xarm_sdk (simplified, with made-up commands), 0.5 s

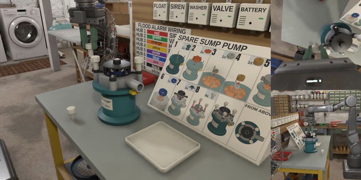R 486 -24 242, 0 0 -100, 43 -90 0, 28. Base. Camera 156 -691 396, 57 72 -41, 78 -62 -1
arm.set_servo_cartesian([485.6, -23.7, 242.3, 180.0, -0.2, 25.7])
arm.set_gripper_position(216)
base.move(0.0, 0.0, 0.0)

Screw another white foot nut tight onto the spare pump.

arm.set_servo_cartesian([480.1, -100.6, 276.2, 180.1, 0.0, 87.2])
arm.set_gripper_position(0)
base.move(-0.1, -0.1, 0.0)
